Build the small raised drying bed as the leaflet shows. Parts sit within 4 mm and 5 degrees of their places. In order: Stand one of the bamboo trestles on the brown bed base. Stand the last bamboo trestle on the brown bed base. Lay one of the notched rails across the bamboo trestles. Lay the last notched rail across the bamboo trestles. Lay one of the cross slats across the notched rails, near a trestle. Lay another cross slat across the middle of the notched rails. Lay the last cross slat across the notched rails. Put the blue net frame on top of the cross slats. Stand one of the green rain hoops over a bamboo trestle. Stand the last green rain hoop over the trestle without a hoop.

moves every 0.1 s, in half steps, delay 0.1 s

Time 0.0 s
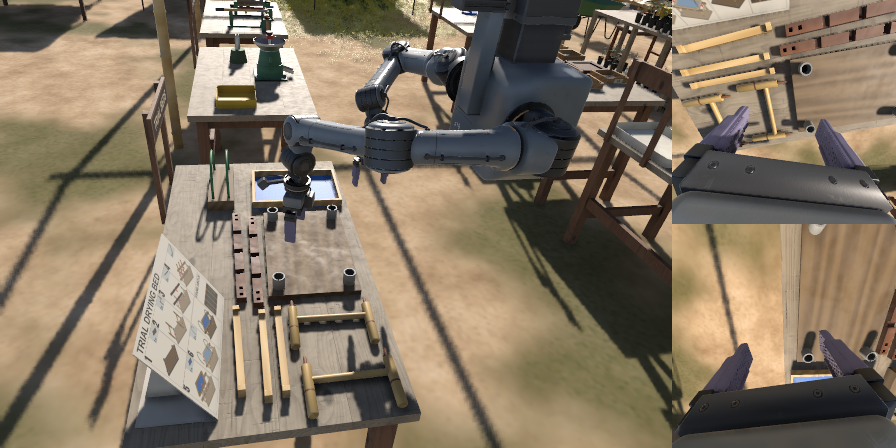C535 R541707602498600495406497467094e561620673 L483695515497600504518497598094e532603461

hold
B499497503
B497487509
B494475518
B491463527
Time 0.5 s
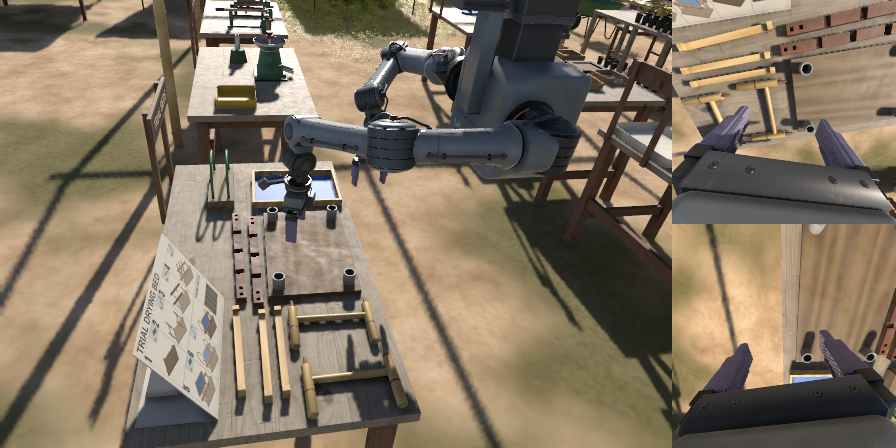C535 R540707604498600495406496465094e560620675 L484695515497600503516497599094e533603462

B489453535
B487446540
B486442544
B486440545
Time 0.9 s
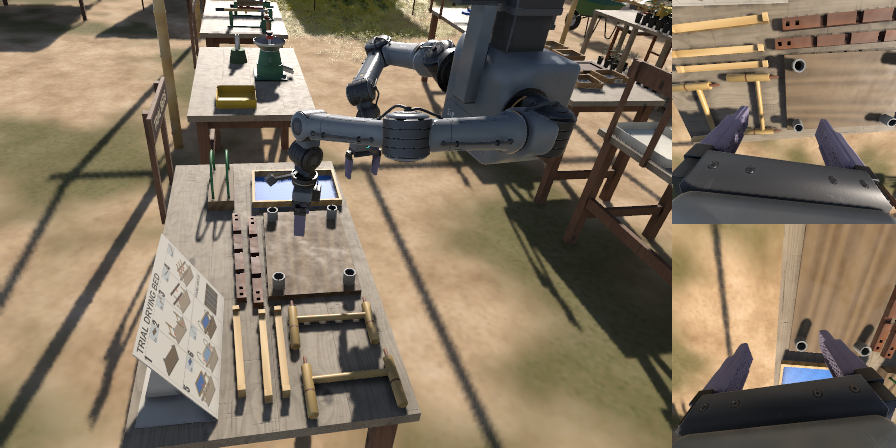C535 R533707618499600495411497455094e547620689 L488695523497600503505497600094e542603474

B487440545
B488443542
B489450538
B490459531
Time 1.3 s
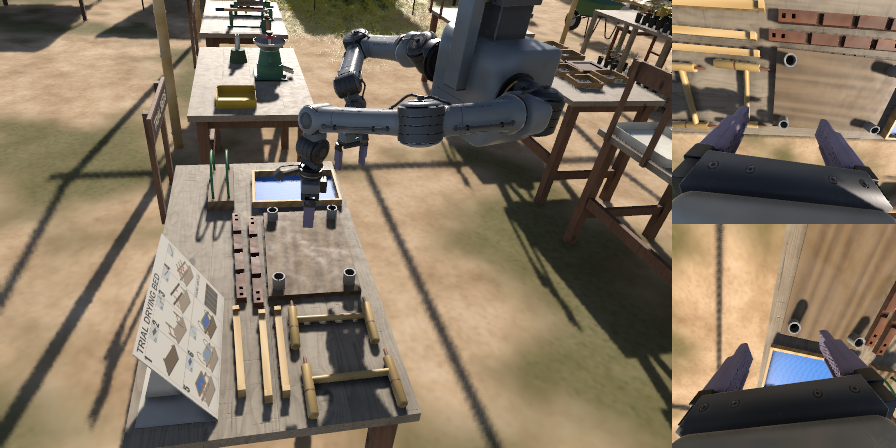C535 R522707635499600495418497442094e523620708 L492695535496600503490497599094e553603496

B492469523
B495480515
hold
hold
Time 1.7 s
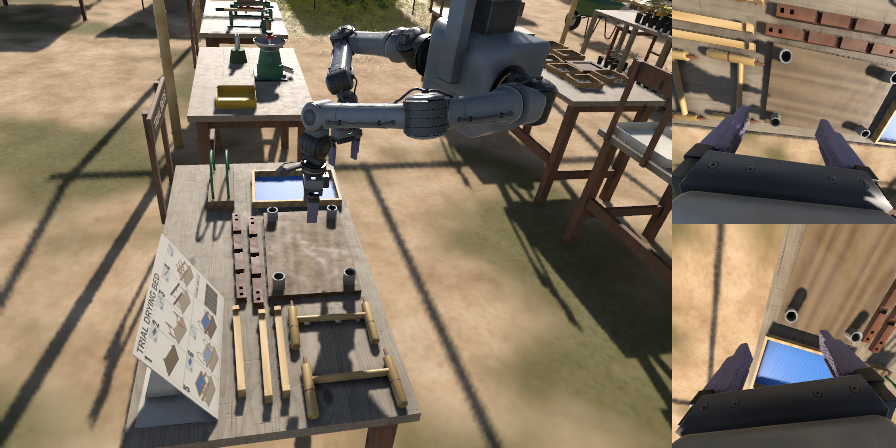C535 R518707640500600495421497438094e515620713 L492695538496600503485497599094e556603503

hold
hold
hold
hold
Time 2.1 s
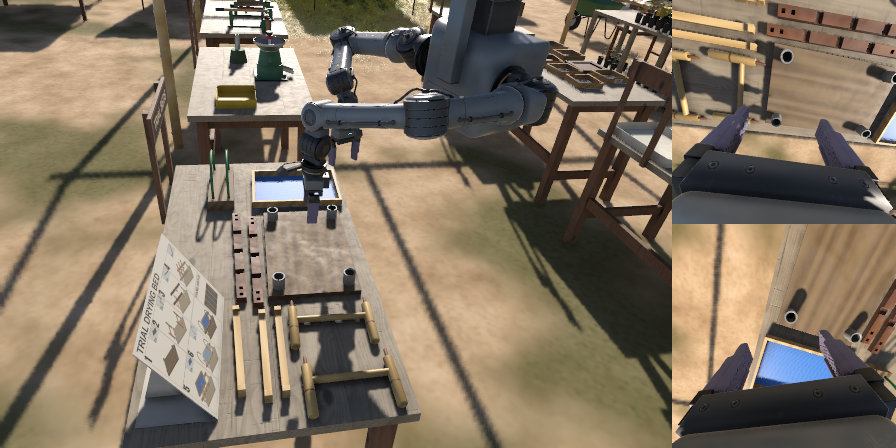C535 R519707639500600495421497439094e516620713 L493695538496600503485497599094e556603502

hold
R483494487494510502500 L509508496504504502460
R463486472486524505500 L523518491511506505460
R441476451479542508500 L535532480516508508460
R421468438471556508500 L545542473518512512500
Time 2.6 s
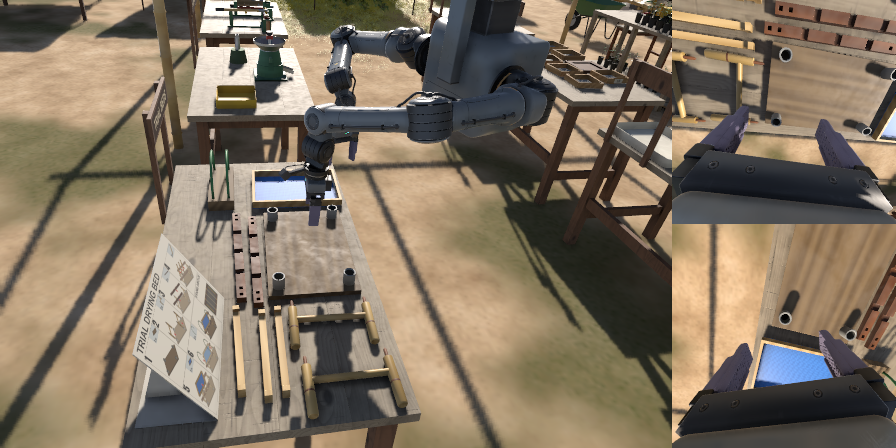C535 R515705636497599490416492446094e516619714 L495697537495600506488493599094e559604498

R408460430467564509500 L549548465516508518500
R406456427465566510500 L547552459512504523470
R410454429464566508500 L542554453505500528500
R413454434464564508500 L536554444501496532500
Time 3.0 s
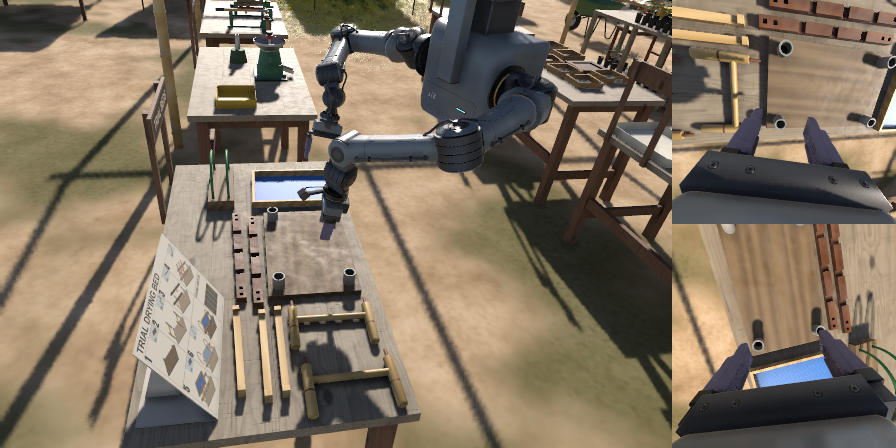C535 R496697621481594472403479493094e515618713 L505707529482597518496481598052e574612479

R420452439464562508500 L530552439493492535500
R424452442466560507500 L522550435485488540500
R427450446467556509500 L514548433479484542500e575538471
R434450449465552510500 L509542434475482540500e559536482
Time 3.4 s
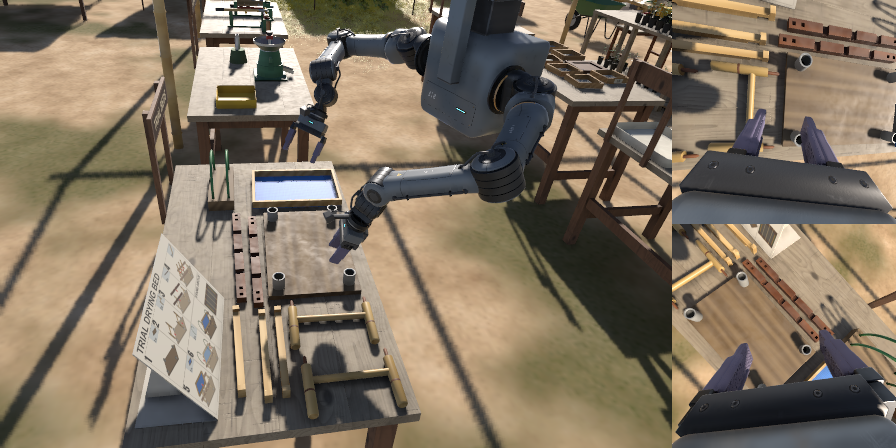C535 R477686608460583462413479545094e511622708 L512719516456589511495485599050e594621468

R440448454465546510500 L506528447479486532500
R445448458467542512500e481512470 L506518464484490522500
R452450461468536513500 L499508481491494511500
R461454466471530511500
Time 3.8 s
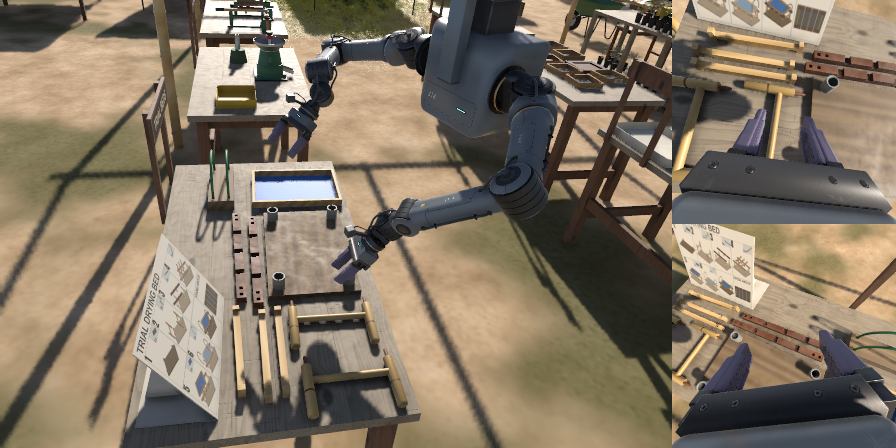C535 R464675597440569460437489577094e506626701 L514726504436577492486499599050e604627465

R474466477479520508500 L498500501
R485476486486510508500
R495490493493504505500
R500498500 L500500500
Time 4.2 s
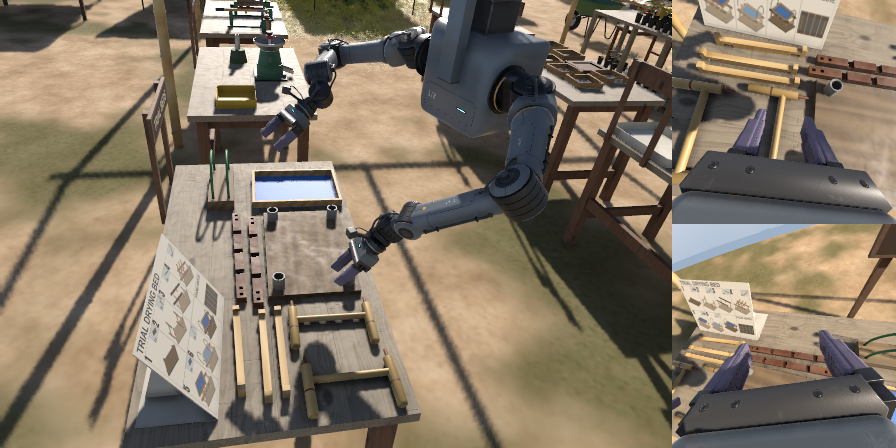C535 R457667591429558460451500587094e505628698 L513726504435576491486500599050e604628465

R500500500500500500500
R500500500
hold
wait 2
R500504500 L500504500
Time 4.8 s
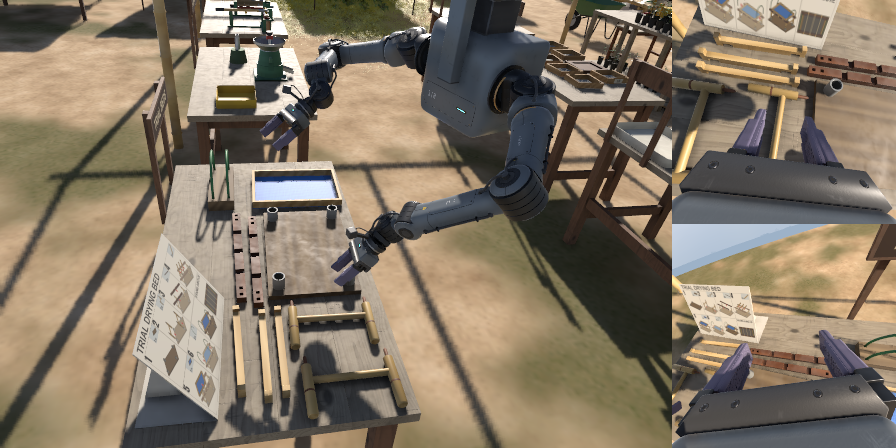C535 R457667591428557460452500588094e505628698 L513726504435576491486500599050e604627465

R500514500e500514500 L500514500e500516500
R500530500e499530498 L501530502e500532500
R503544500e500542500 L501544502e500542500
R500552500e502546503 L500552500e497548502
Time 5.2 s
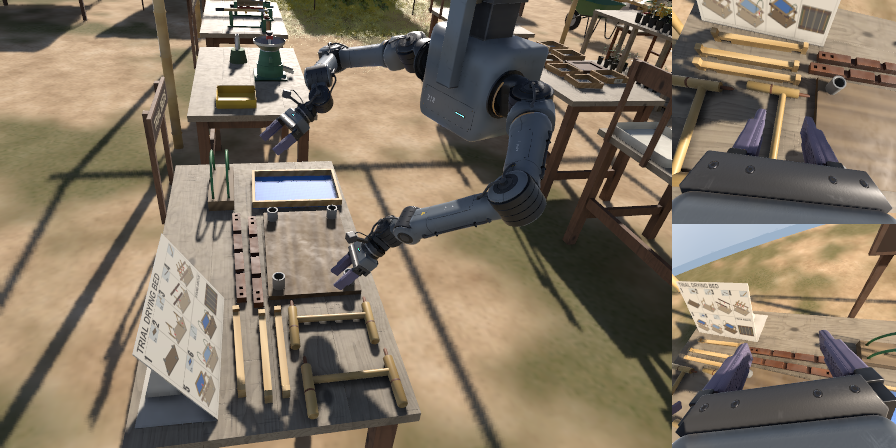C535 R457672591428557460452500587094e505632698 L513731504435576491486500599050e604631465

R500550500e502544503 L500550500e498546501
R500542500e501542502 L500542500e500542500
R500538500e500540500 L499538498498500501500e502540499
R500540500e500540500 L499540498e502540499
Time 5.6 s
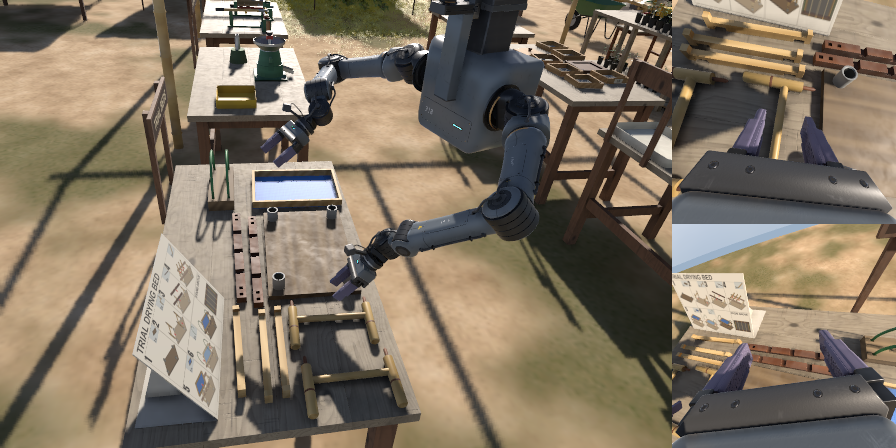C535 R457682591428557460452500587094e505642698 L513741504435576491486500599050e604641466

R500540500e500540500 L502540499e502540499
R500540500e500540500 L500540500e502540499
R500532500e499538498 L500534500e502536499
R500520500e495530496 L500520500e502526496
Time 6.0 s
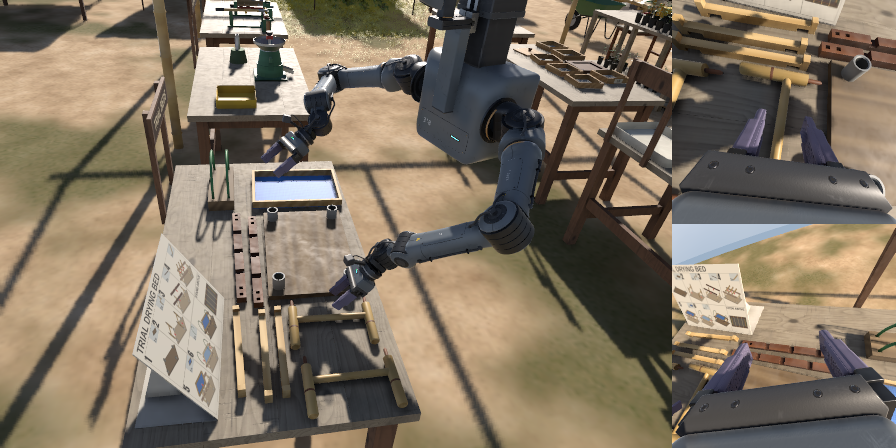C535 R457691591428557460452500587094e505651698 L513751504435575490486500599050e604650466

hold
hold
hold
hold
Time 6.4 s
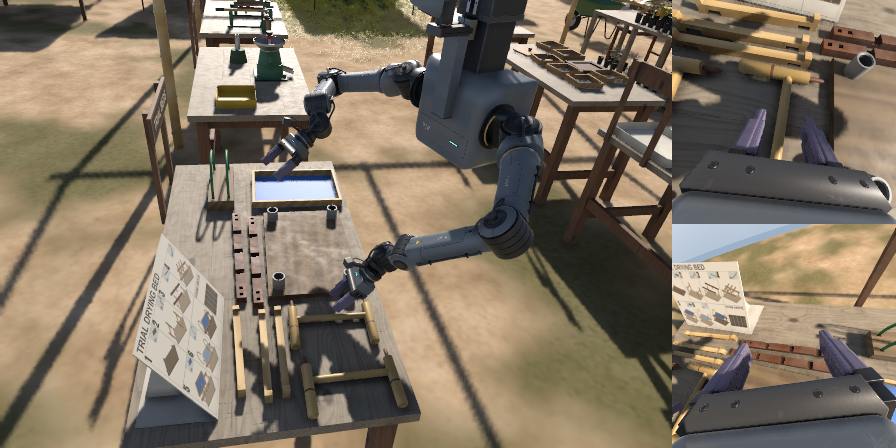C535 R457693591428557460452500587094e504654698 L513752504435575490486500599050e604654465

hold
L493520500
L487538499502502499500
R498500501 L486544500
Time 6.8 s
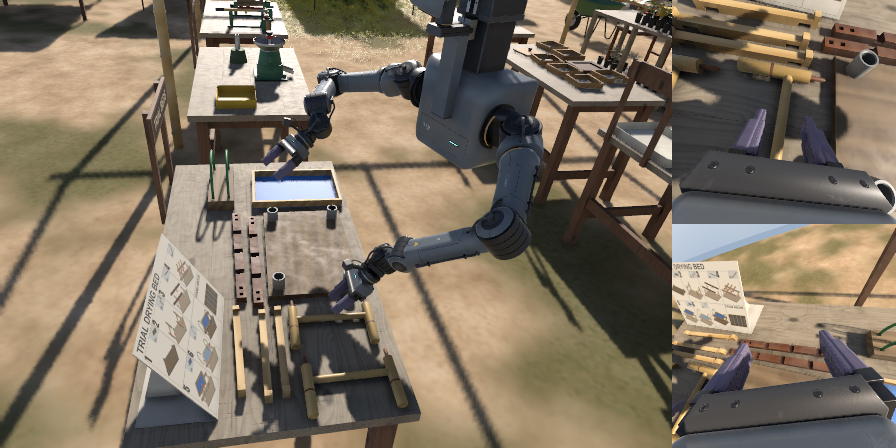C535 R457693591428557460452500587094e504654698 L512755504435575491486500599050e603655466

L487544502
L493540500
L496534501
L499530498
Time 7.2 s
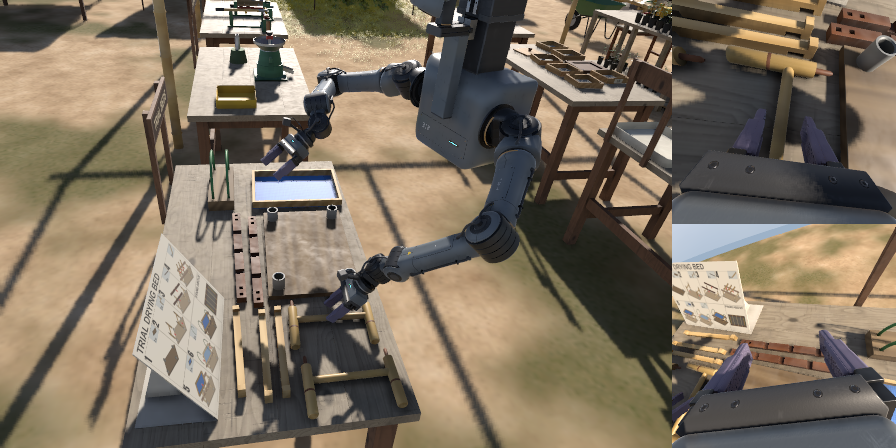C535 R457693591428557460452500588094e504654698 L510764504435576491486500599050e599660469

L500526500
L503516500
L500506500
hold
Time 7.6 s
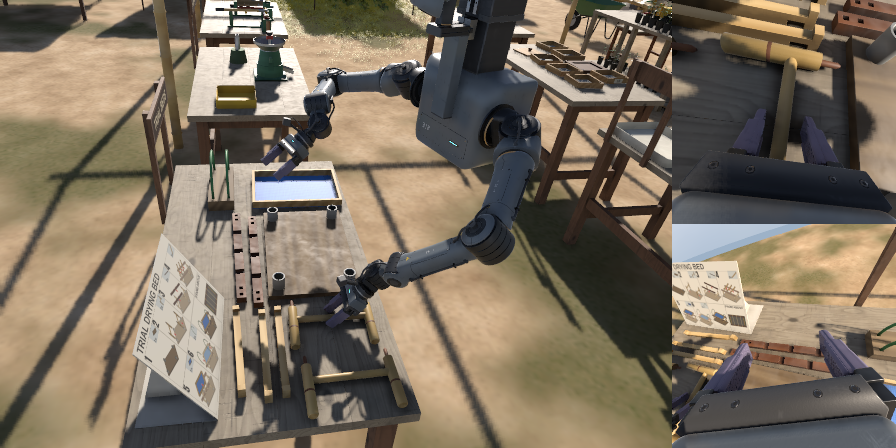C535 R457693591428557460452500587094e504654698 L510768504435576491486500599050e598663471

L500500500500500500460
L501500502500500500460
L500500500500500500460
L500500500500500500460
